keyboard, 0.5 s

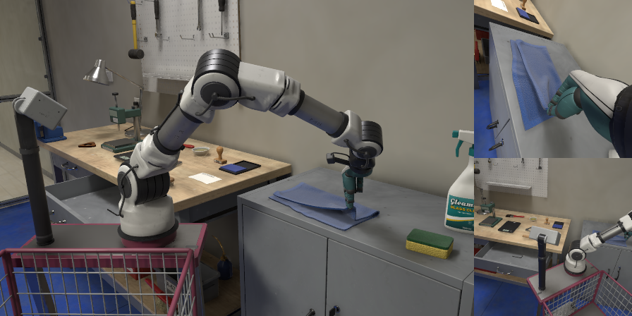R 297 447 1068, 0 100 0, 12 0 99, 0, tips 14 39 125, 17 52 126, 7 45 63, -10 42 56. Camera 684, -1 28 96, 100 3 0

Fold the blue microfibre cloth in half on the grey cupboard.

> a18 f30 s11
